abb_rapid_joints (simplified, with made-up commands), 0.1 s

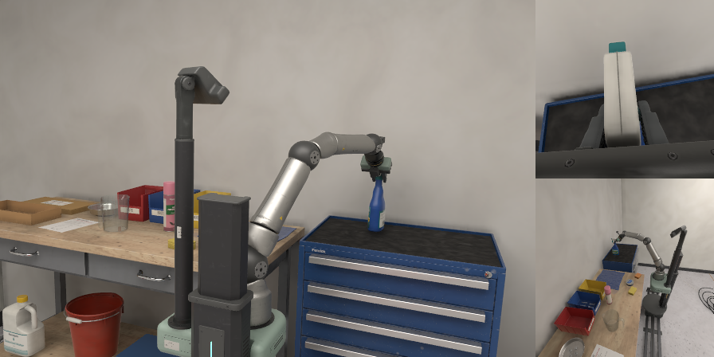R joints 23 31 -4 60 24 45 150, 737 -270 1177, 74 -7 -67, -10 -100 0, 32. Torso joints 442. Base. Camera -1152 -509 1446, 92 35 -15, 36 -93 3
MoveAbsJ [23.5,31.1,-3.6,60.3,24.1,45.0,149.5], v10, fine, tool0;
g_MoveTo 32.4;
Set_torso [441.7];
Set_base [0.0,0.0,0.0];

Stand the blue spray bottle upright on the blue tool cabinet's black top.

MoveAbsJ [23.6,30.9,-3.4,61.9,24.4,43.7,148.8], v80, fine, tool0;
g_MoveTo 0.4;
